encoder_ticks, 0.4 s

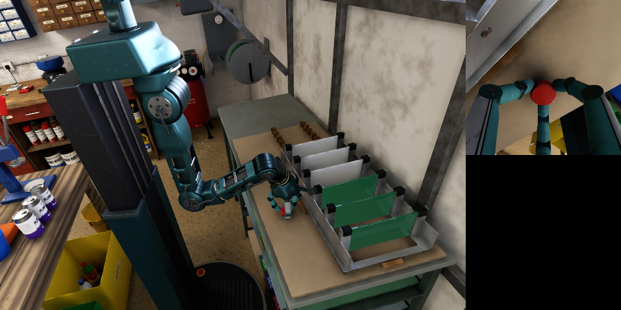R joints 6 -6 128 23 -89 148, 375 14 37, -1 0 -100, -84 -54 1, 32, tips 0 -25 152, 21 12 152, -21 12 152. Torso joints 708. Base. Camera 307 -666 766, -10 82 -57, 99 3 -14
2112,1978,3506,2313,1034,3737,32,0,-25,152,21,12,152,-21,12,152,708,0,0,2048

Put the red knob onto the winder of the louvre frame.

2106,1987,3529,2309,1006,3754,17,0,-9,145,1,1,142,-1,0,141,708,0,0,2048
